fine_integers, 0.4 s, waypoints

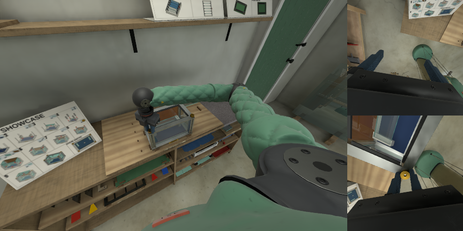R 543 -103 1050, 0 0 -100, -78 -62 0, 24. L 496 602 1434, 0 0 -100, 0 -100 0, 110. Base. Head -27 43. Camera 134 -34 1535, 64 -33 -69, -45 -89 1
54282,-10300,105037,-28279,13681,-34,2390,49584,60174,143357,31397,0,-34,11000,0,0,0,-4696,7560

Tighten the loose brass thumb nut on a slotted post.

54243,-10255,105019,-26701,16578,-30,3390,49586,60192,143350,31396,1,-46,11000,0,4,-1,-4672,7554
